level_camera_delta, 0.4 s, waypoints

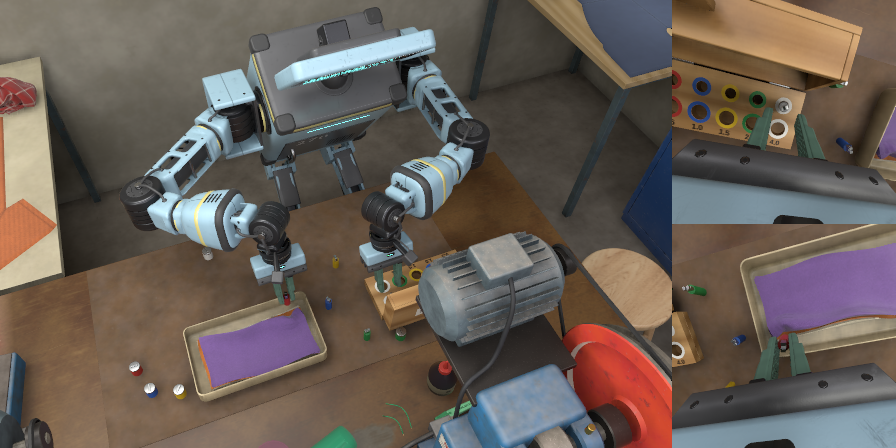R -128 1139 700, 10 97 -24, -93 0 -36, 15. L 109 1156 742, 10 96 -25, -93 0 -37, 32. Base. Camera 1239, -1 78 62, 100 1 0

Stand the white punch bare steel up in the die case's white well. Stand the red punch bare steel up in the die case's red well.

R500500500500500500486 L500499500500500500500 B500503500
